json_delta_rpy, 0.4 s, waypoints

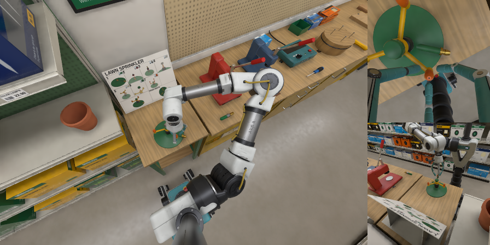R 366 -135 110, 0 0 -100, -88 -48 0, 35, tips 0 -24 199, 20 12 199, -21 12 199. Camera 94 -37 906, 37 -20 -91, -48 -88 0

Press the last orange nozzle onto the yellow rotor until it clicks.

{"arm": {"position": {"x": -14.4, "y": 1.0, "z": 79.3}, "rotation": {"roll": 0.0, "pitch": -0.1, "yaw": 0.0}, "grip": 0.28, "thumb": {"thumb_x": 0.0, "thumb_y": -8.2, "thumb_z": 0.2}, "index": {"index_x": 7.5, "index_y": 4.4, "index_z": 0.0}, "middle": {"middle_x": -7.4, "middle_y": 4.4, "middle_z": 0.1}}}
